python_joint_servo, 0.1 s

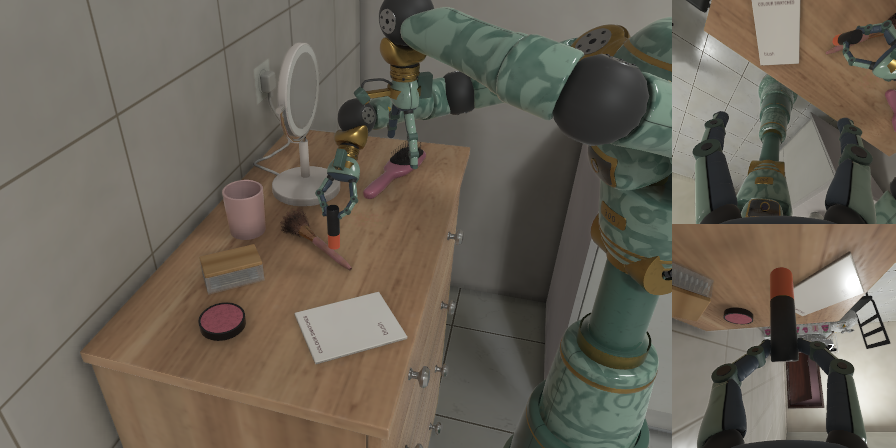R joints 53 51 -52 88 -89 56 56, 487 -167 129, 40 60 -70, -83 56 0, 15, tips 0 -13 96, 0 13 96. L joints 110 6 -91 70 -72 98 -25, 411 -47 297, 0 0 -100, 0 -100 0, 83, tips 0 50 96, 0 -49 97. Torso joints 617. Camera 649 629 641, -17 -82 -55, -97 22 -3
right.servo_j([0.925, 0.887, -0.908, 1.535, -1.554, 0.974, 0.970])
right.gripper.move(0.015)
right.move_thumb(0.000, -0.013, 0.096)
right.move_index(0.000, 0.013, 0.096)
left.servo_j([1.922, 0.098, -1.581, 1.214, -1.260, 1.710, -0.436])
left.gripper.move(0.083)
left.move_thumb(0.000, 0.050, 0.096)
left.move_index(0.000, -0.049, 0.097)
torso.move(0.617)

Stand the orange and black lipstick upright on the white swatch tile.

right.servo_j([0.975, 0.761, -0.943, 1.483, -1.560, 1.026, 0.918])
right.gripper.move(0.000)
right.move_thumb(0.000, 0.001, 0.090)
right.move_index(0.000, -0.005, 0.088)
left.servo_j([1.922, 0.098, -1.581, 1.215, -1.260, 1.710, -0.435])
